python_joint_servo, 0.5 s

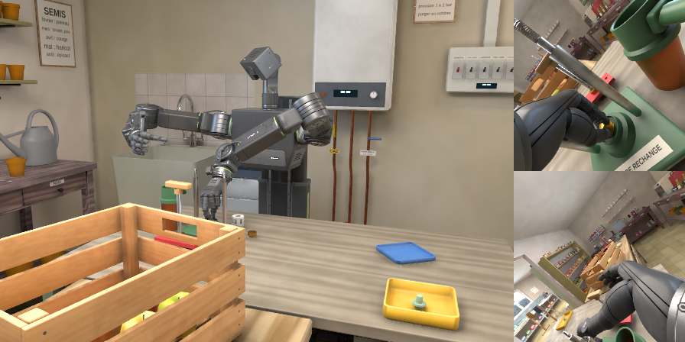R joints 111 66 -116 104 28 16 155, 571 -161 1116, 4 100 -7, 100 -4 0, 75, tips 13 -5 104, 17 83 105, 3 83 105, -10 83 102, -23 82 89. L joints 111 17 -125 102 56 -59 95, 565 33 900, 10 10 -99, -99 9 -9, 7, tips 13 -28 105, 21 -46 107, 5 -48 106, -8 -36 47, -18 -35 43. Torso joints 660. Base. Camera 1689 730 1302, -88 -43 -20, -43 90 1
right.servo_j([1.931, 1.147, -2.029, 1.821, 0.486, 0.272, 2.698])
right.gripper.move(0.075)
right.move_thumb(0.013, -0.005, 0.104)
right.move_index(0.017, 0.083, 0.105)
right.move_middle(0.003, 0.083, 0.105)
right.move_ring(-0.010, 0.083, 0.102)
right.move_little(-0.023, 0.082, 0.089)
left.servo_j([1.940, 0.289, -2.188, 1.788, 0.975, -1.031, 1.663])
left.gripper.move(0.007)
left.move_thumb(0.013, -0.028, 0.105)
left.move_index(0.021, -0.046, 0.107)
left.move_middle(0.005, -0.048, 0.106)
left.move_ring(-0.008, -0.036, 0.047)
left.move_little(-0.018, -0.035, 0.043)
torso.move(0.660)
base.move(0.000, 0.000, 0.000)

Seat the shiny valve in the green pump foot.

right.servo_j([1.371, 1.115, -1.731, 1.723, 0.661, 0.358, 2.247])
right.move_thumb(0.013, -0.004, 0.104)
right.move_middle(0.003, 0.084, 0.106)
right.move_ring(-0.011, 0.084, 0.102)
right.move_little(-0.023, 0.083, 0.088)
left.servo_j([2.047, 0.330, -2.165, 1.825, 1.156, -1.002, 1.441])
left.gripper.move(0.030)
left.move_thumb(0.013, -0.015, 0.104)
left.move_index(0.020, -0.062, 0.105)
left.move_middle(0.005, -0.062, 0.105)
left.move_ring(-0.008, -0.034, 0.052)
left.move_little(-0.018, -0.034, 0.045)
